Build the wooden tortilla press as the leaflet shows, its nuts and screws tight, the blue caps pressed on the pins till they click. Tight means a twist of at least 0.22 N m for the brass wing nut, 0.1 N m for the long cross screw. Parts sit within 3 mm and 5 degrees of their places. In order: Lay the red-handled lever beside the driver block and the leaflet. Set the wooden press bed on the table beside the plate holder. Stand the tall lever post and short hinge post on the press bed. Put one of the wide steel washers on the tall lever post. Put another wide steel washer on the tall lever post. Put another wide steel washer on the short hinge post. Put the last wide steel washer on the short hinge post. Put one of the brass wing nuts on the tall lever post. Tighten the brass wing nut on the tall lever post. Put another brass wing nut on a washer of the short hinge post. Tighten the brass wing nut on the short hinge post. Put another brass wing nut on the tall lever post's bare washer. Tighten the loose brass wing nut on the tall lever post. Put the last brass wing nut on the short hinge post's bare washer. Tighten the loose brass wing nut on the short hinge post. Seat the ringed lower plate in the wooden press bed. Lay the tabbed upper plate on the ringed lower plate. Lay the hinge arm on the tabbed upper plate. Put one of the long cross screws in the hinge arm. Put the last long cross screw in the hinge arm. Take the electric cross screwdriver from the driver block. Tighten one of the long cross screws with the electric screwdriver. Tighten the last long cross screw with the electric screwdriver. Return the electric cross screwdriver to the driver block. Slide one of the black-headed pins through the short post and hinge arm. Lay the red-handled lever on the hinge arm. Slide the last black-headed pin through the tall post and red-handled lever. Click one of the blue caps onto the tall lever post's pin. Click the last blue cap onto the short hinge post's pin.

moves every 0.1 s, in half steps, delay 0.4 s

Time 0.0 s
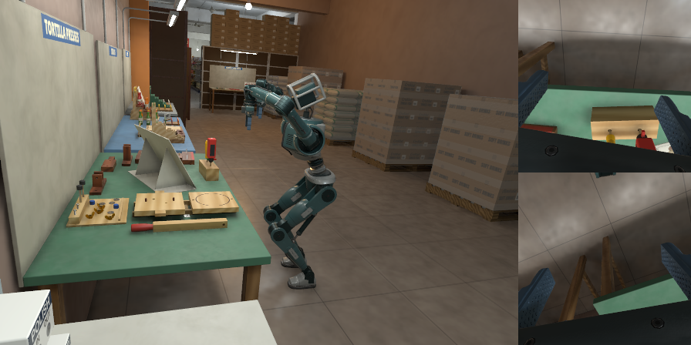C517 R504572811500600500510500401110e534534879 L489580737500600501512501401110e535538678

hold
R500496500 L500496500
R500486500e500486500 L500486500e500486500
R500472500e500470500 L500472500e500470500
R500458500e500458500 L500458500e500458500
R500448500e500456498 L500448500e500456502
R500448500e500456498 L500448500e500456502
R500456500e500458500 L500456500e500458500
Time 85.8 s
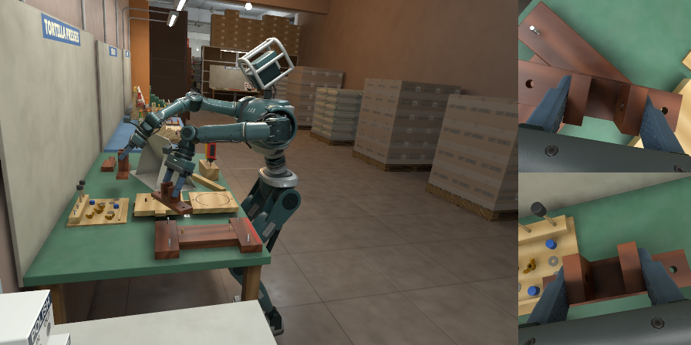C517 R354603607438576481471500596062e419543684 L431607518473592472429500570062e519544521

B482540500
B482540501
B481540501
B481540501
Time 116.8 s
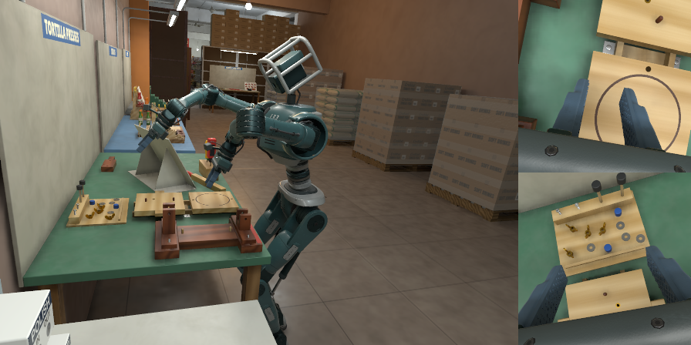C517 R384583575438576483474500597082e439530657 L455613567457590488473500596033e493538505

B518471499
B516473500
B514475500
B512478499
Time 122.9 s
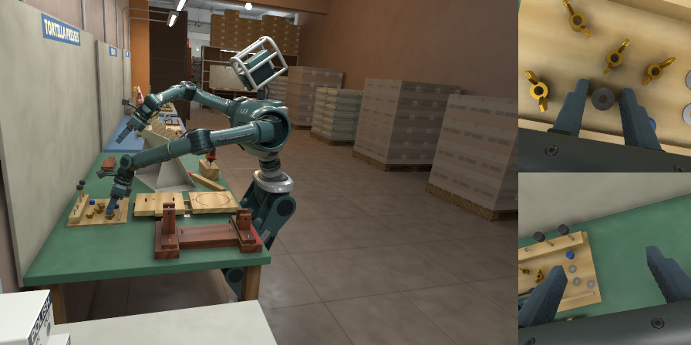C517 R353583604437576483474500597082e409530685 L363645552463592488468500595032e451564545

L500496500500500500496
L500486500
L499466498
L500452500
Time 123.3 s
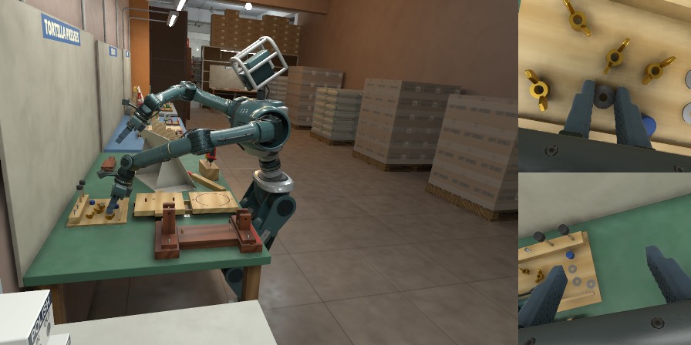C517 R353583604437576483474500597082e409530685 L363645552463592488468500595021e451564545

L500454500
L500464500
L500480500
hold
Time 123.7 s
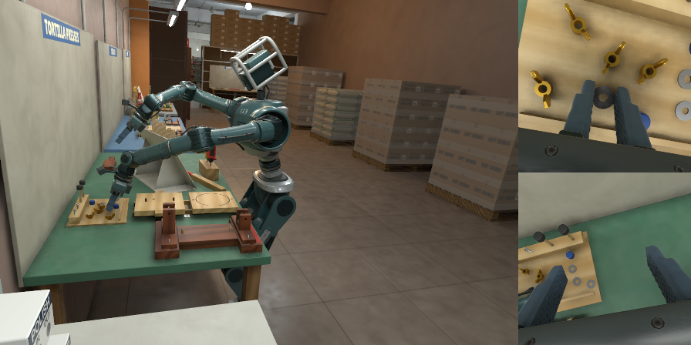C517 R353583604437576483474500597082e409530685 L363640552463592488468500595021e452562544

hold
L515498492500496500500
L534492483501488498500
L561484473501480498500
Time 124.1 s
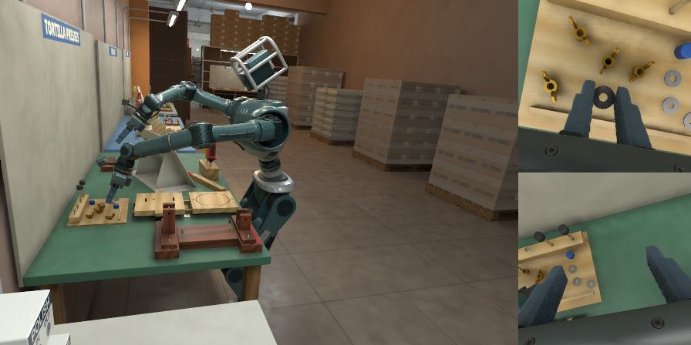C517 R353583604437576483474500597082e409530685 L363633552463592488468500595021e452558542

L582480464502474499500
L596478458503468497500
L604476454501466496500
L604476454501466496500e572466449
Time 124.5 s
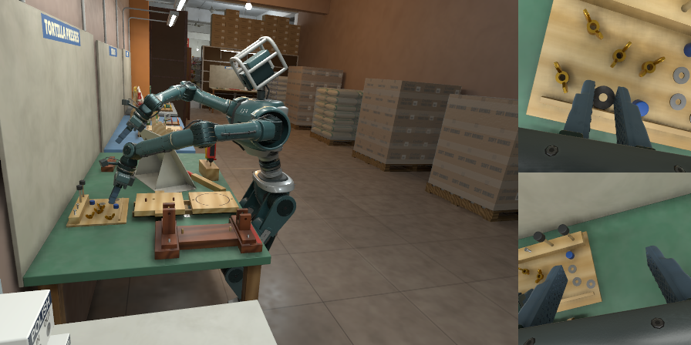C517 R353583604437576483474500597082e409530685 L368632550464592486462500593021e455556539

L604476454501466496500
L604476454501464498500
L604476452498464499500
L604478454498466499500
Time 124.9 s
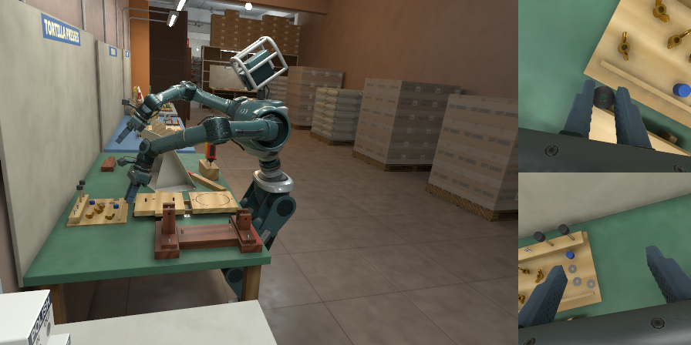C517 R353583604437576483474500597082e409530685 L389627541469593478442500582021e468549526

L599482457498468499500
L580500464498472499500
L561520471498478499500
L536534484501488498500e518508495
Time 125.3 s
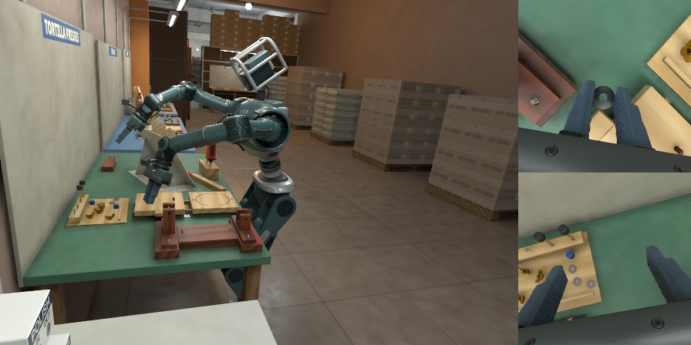C517 R353583604437576483474500597082e409530685 L411622531475592471423499564021e485545517

L515532492
L502520499500498500500
hold
hold
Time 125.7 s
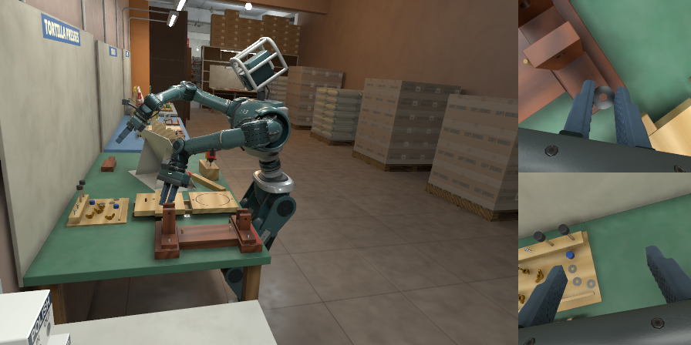C517 R353583604437576483474500597082e409530685 L426623524481592466413500549021e500547512

hold
L502508501
L504518499498502499500
L504524499
